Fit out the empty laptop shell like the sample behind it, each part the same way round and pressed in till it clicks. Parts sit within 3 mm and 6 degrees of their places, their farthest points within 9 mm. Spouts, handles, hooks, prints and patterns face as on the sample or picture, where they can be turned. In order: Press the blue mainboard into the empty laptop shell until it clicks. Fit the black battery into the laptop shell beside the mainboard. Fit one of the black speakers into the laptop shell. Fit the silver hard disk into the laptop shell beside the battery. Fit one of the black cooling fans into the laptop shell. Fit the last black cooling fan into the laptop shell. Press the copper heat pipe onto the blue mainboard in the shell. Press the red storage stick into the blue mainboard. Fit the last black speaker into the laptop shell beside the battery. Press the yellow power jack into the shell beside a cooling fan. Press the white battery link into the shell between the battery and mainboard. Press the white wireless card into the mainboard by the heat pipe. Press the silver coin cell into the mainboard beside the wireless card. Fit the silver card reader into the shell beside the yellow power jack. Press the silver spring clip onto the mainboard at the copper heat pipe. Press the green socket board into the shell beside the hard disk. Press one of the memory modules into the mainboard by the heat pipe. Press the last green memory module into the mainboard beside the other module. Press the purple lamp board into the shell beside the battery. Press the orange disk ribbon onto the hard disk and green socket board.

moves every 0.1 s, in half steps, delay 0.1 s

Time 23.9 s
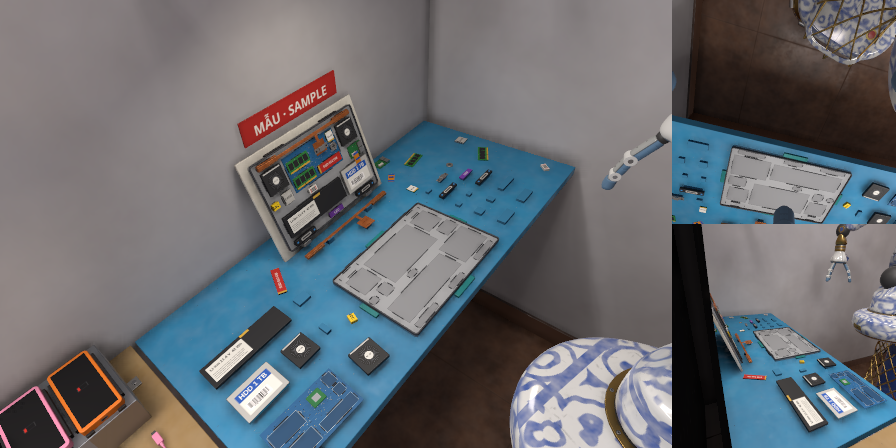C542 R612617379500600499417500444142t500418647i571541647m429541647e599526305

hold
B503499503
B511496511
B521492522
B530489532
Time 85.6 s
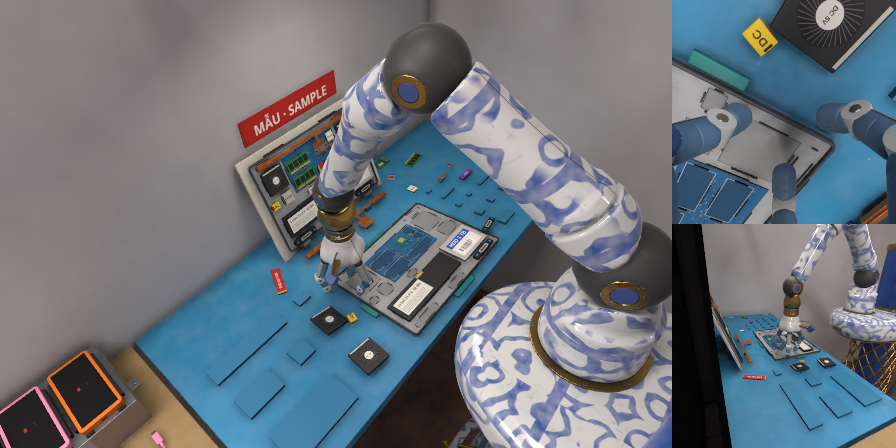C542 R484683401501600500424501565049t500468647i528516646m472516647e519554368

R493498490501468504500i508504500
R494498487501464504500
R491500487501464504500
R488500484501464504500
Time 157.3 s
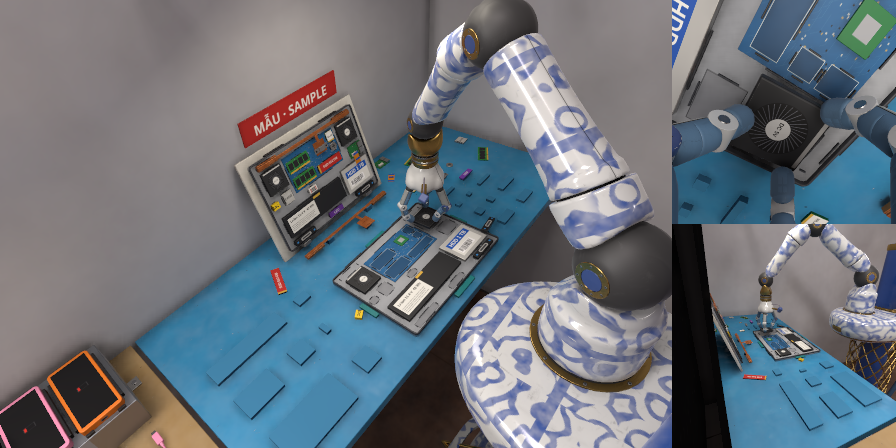C542 R532683454501600499424502565052t500469646i532517646m469517646e548559402

R504506513
R501502504501502499500
hold
hold
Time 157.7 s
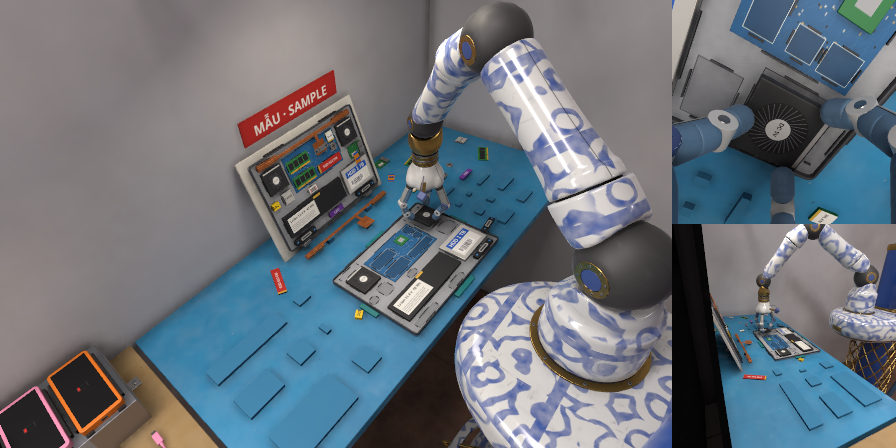C542 R533685457502600499427502568052t500469646i532517646m469517646e548562404

R500506500500498503500
R499512501
R499512501501500501500
R500510500501500501500
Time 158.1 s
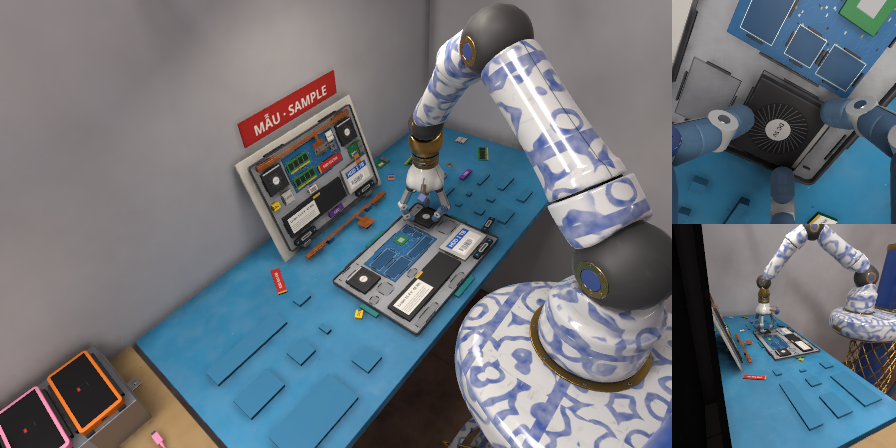C542 R533686457500600499426501567052t500469646i532517646m469517646e548563405

R500508500
R500508500
R499514501i488496497
R500520500
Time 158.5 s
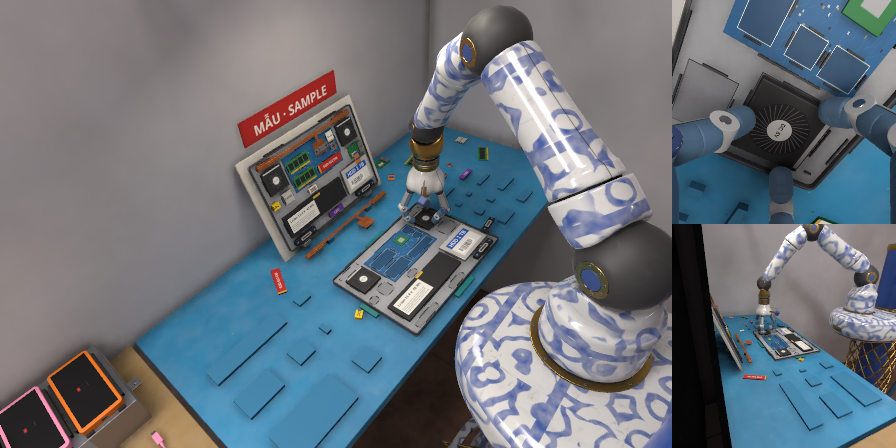C542 R533688457500600500426500567051t500470645i532515646m469515646e548564406

R500526500
R500532500
R497532500
R497530500
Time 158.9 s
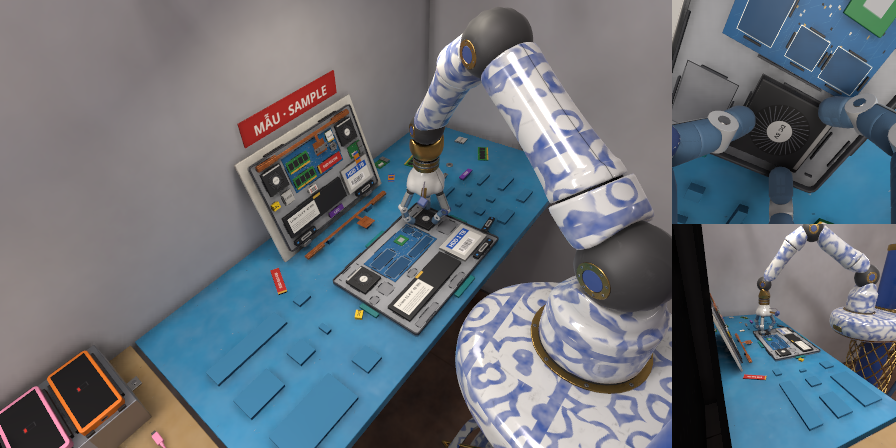C542 R533688457500600500426500567051t500470645i532515645m469515646e548564406

R497520500
R500510500
R500500500t500502500i492499499m508498499
R499492499t500494501i499503500m501503500
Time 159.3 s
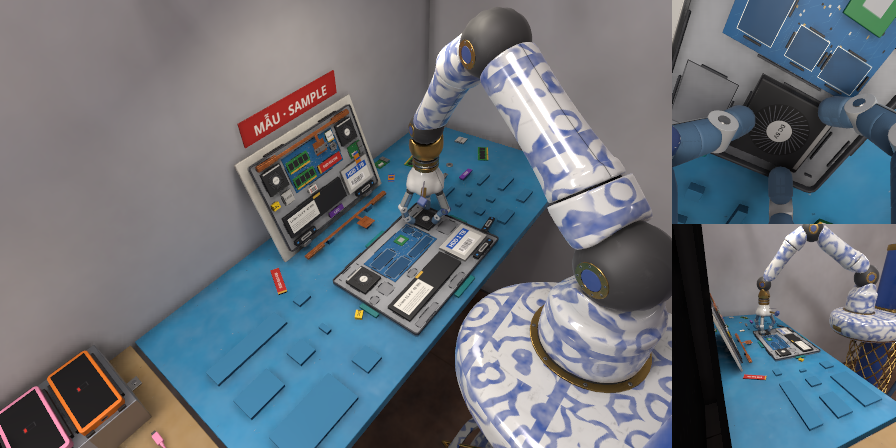C542 R533688457500600499426501567051t500470645i532515646m469515646e548564406

R499490499t500488502i504506501m495506501
Ri505507501m494506501
hold
Rt500497500i502502500m498502500
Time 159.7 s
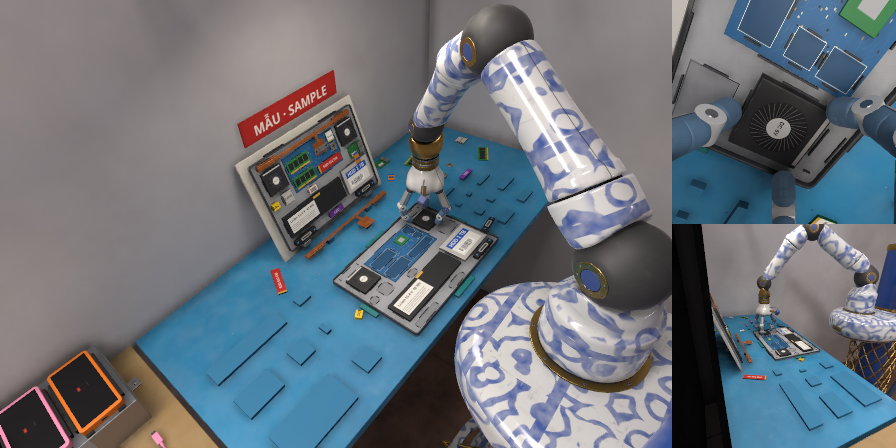C542 R533687457500600499426500567066t500459647i535521647m464520647e548563405

Ri501500500
R500494500
R499488501t500504500i498498500m503498500
R496484501t500510500i493496500m507495500
R489482502t500513500i489494500m510494500
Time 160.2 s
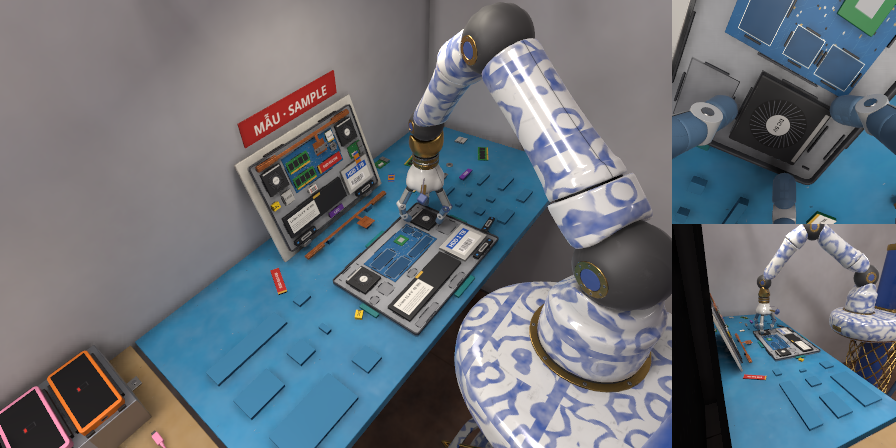C542 R532686457500600499426500567068t500458647i536521647m464521647e548562405

R479486503t500513500i489494500m511494500
R471492504t500513500i489494500m511494500
R459496505t500506500i489494500m511494500
R449496506t500506500i495497500m505497500
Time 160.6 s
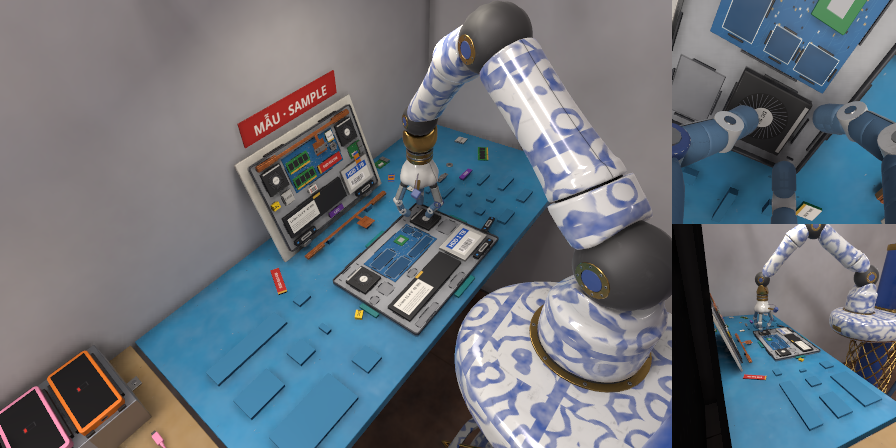C542 R528683457500600499426500567039t500474647i525514647m475514647e547562404

R440496506i495497500m505497500
R433496507t500508498i493496497m507496497
R425500506t500501500i498499500m502499500
R416502506
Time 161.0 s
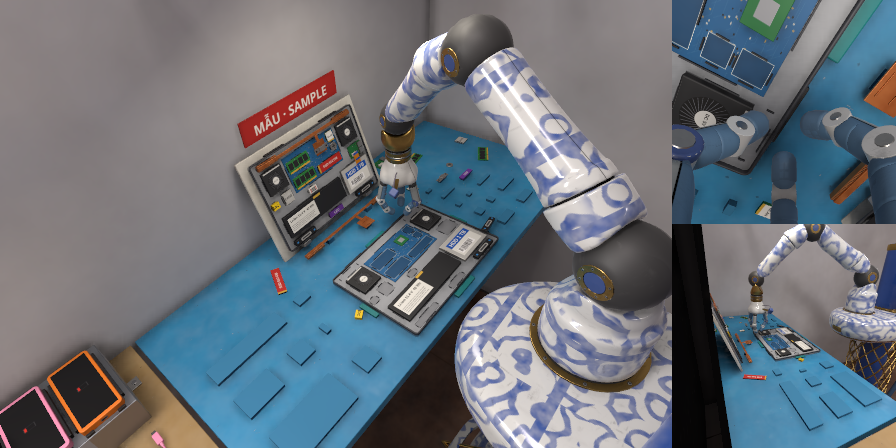C542 R516682459500600499426501567023t500481647i517510647m483510647e540566403

R408502506i502501501m498501501
R405502506t500499500
R415500505
R433496504
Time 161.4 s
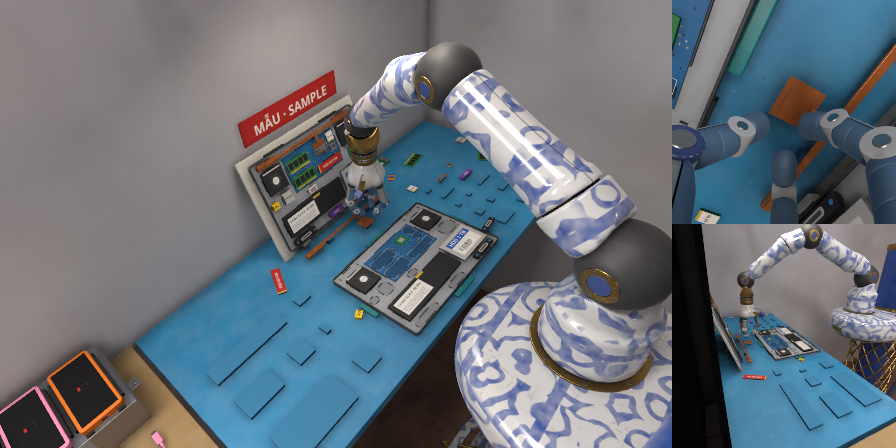C542 R496682460500600499426501567023t500480647i517510647m483510647e530574403

R453496502
R470498500
R484498501
hold
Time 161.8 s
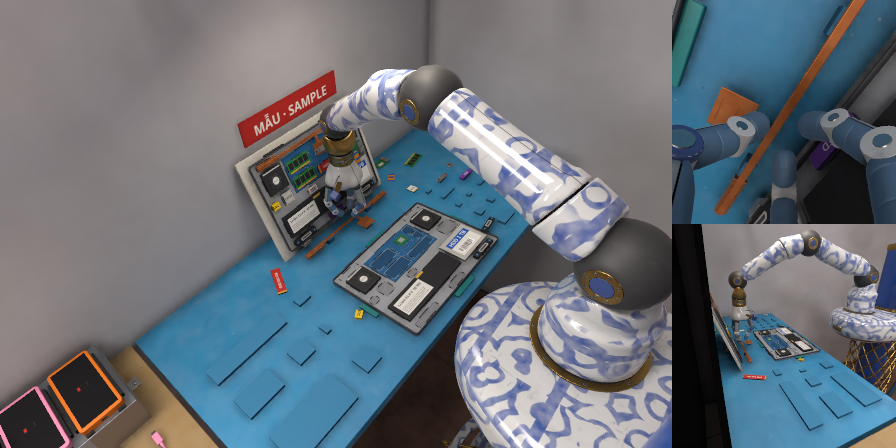C542 R485682461500600499426501567023t500480647i517510647m483510647e526581402

hold
hold
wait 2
R501500501
hold
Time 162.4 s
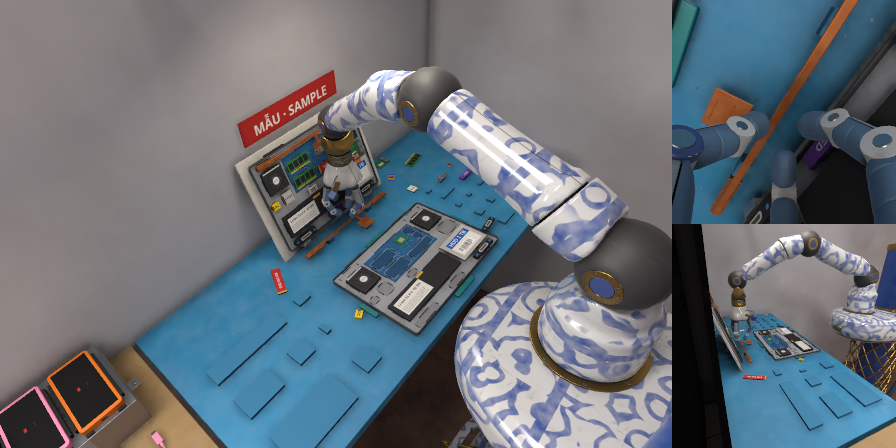C542 R484682461500600499426500567023t500480647i517510647m483510647e525581402

hold
hold
R503506500
R503514500
R500520500500498500500
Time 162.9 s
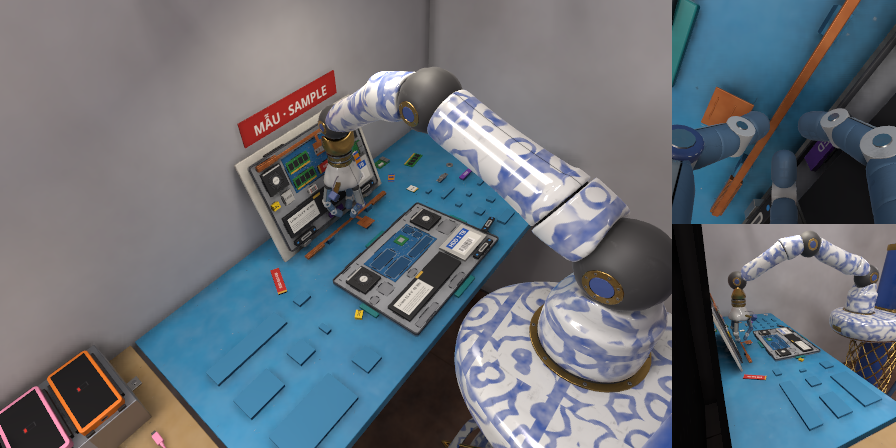C542 R485683461500600499426500567023t500480647i517510647m483510647e525581402

R500520500
R500516500
R500512500
R500508500
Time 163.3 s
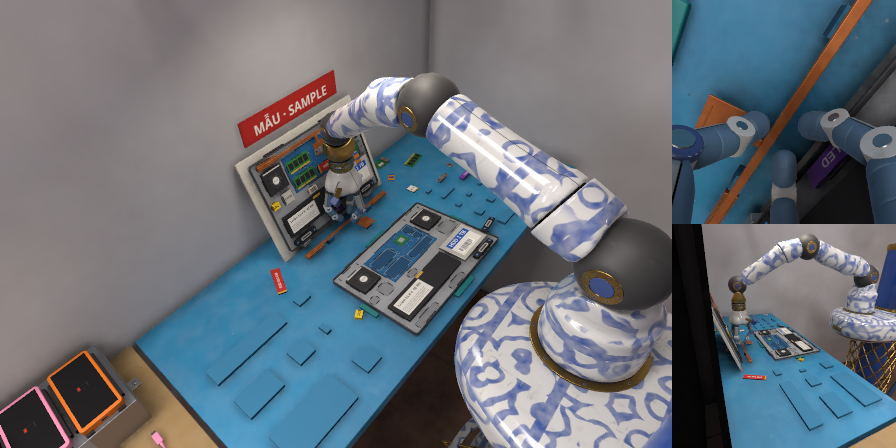C542 R485687461500600499425501567023t500480647i517510647m483510647e525584403

R500504500
hold
Rt500503500i498498500m503499500
Rt500505500i496497500m504497500
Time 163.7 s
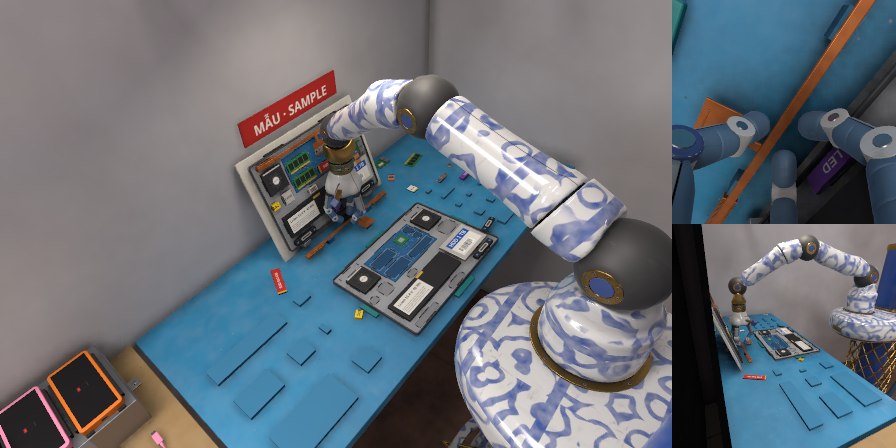C542 R485688461500600499425501567023t500480647i517510647m483510647e525585403

Rt500505500i496497500m504497500
Rt500505500i495498500m505497500
Rt500505500i495498500m505497500
Rt500505500i495497500m505497500
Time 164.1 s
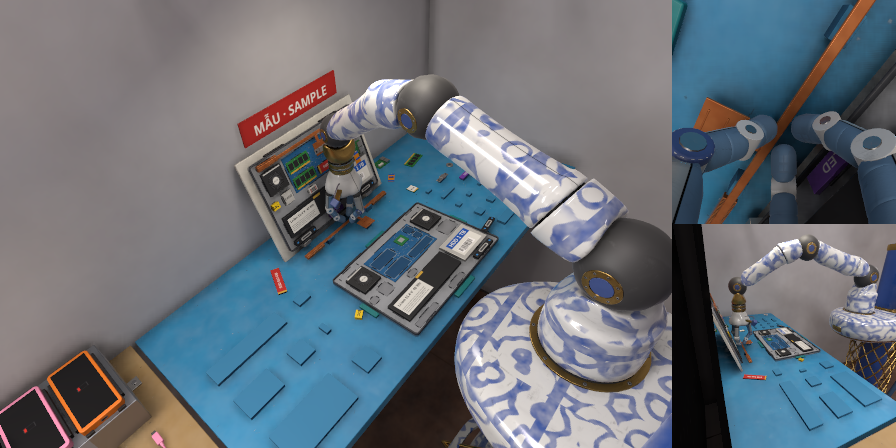C542 R485688461500600499425500567011t500487647i512507647m488507647e525584403

Rt500505500i495497500m505497500
Rt500505500i495497500m505497500
Rt500506500i495497500m501500500
Rt500503498i496497497m505497497
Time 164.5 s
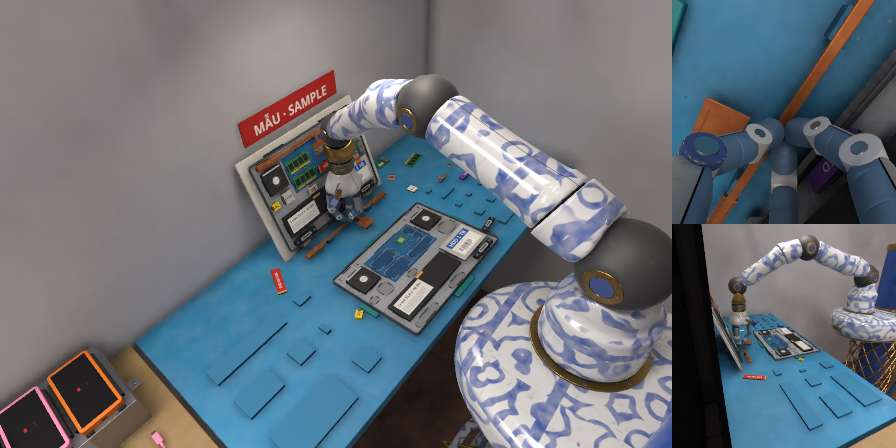C542 R485687461500600499425500567001t500492647i507505648m492505648e525584403

Rt500507496i490494494m511494494
Rt500509495i489493493m512493493
Rt500509496m511493494
hold
R500496500
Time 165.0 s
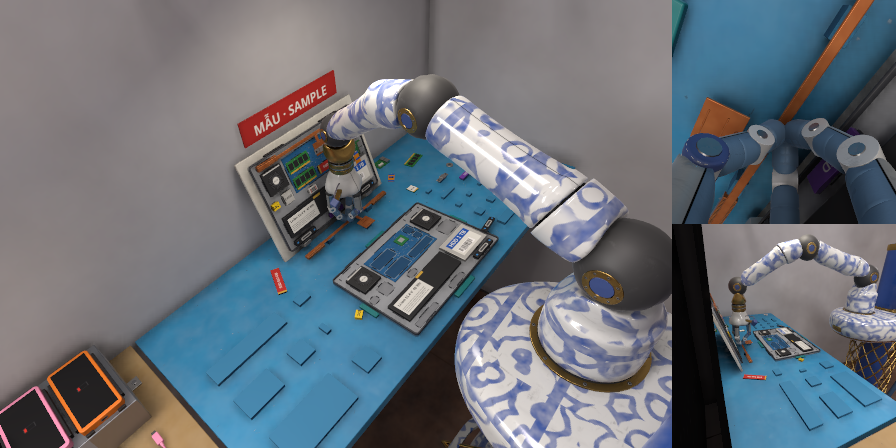C542 R485687461500600499425500567000t500493647i506505647m494504647e525584403

R500488500
R500480500
R501474499
R509474492
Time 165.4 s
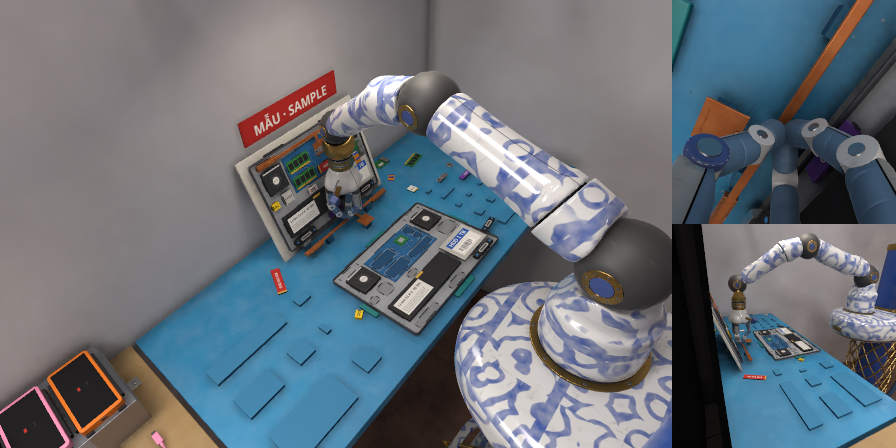C542 R485685461500600499425500567000t500493647i506504647m494504647e525583403

R518478484500500503500
R531486475500498506500
R543492464500498506500
R555496450500498506500
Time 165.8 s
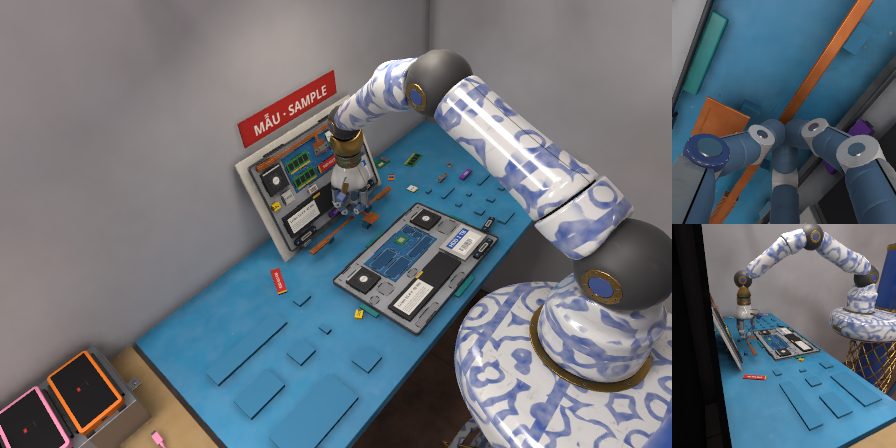C542 R489681457497600500425498566000t500493647i506504647m494504647e528574401

R564500442498498507500
R559506449498498507500
R547512460498498504500
R532514470497498503500
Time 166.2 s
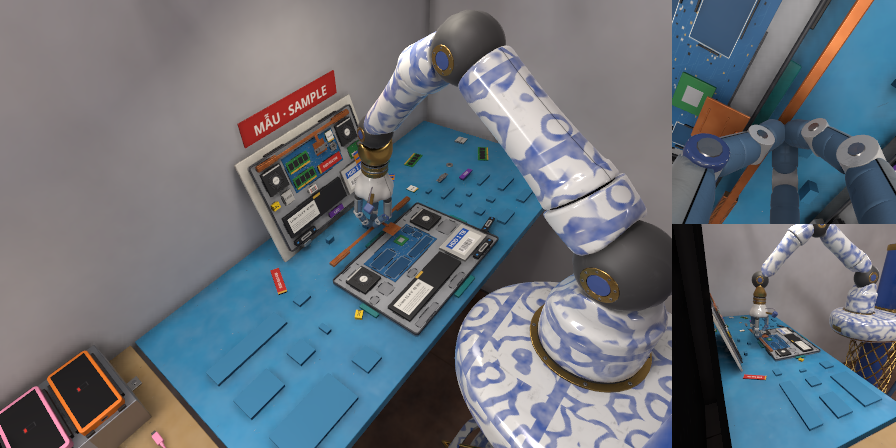C542 R502682446492600500424494565000t500493647i506504647m494504647e536561398

R521510481
R512504492499500501500
hold
R500500500
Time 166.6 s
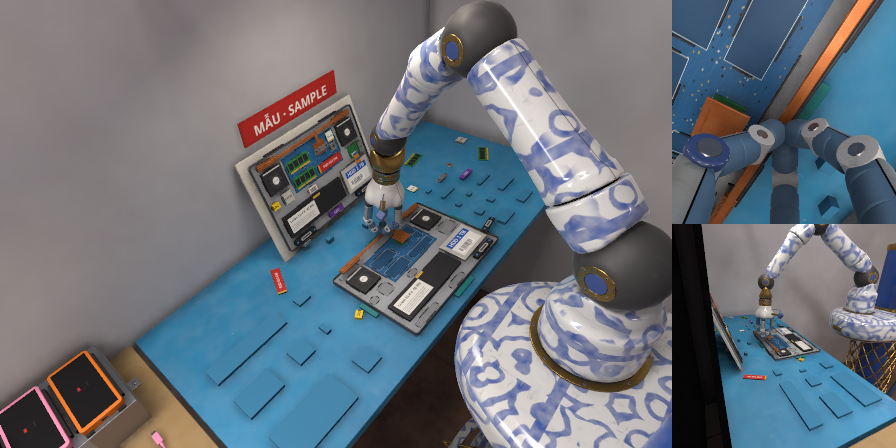C542 R506683442490600499424493564000t500493647i506504647m494504647e540559398

hold
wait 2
R499506499506504495500
R496512498510506491500
R496512498509504492500
